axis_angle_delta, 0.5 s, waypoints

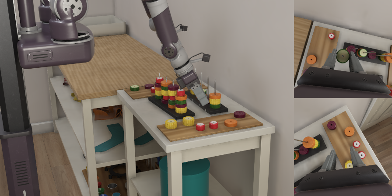R 512 -202 99, 48 -14 -86, -29 -96 -1, 45. L 577 133 136, 51 3 -86, 5 -100 0, 40. Base. Camera -131 -1592 638, 28 90 -33, 95 -31 -4

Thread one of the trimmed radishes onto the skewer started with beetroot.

right position: -3.7 -6.0 -2.9; rotation: 0.01 0.01 -1.00 5.9
left position: -0.4 -4.3 2.2; rotation: -0.23 0.02 -0.97 2.1; gripper: 3.8
base: 0.0 0.0 0.0
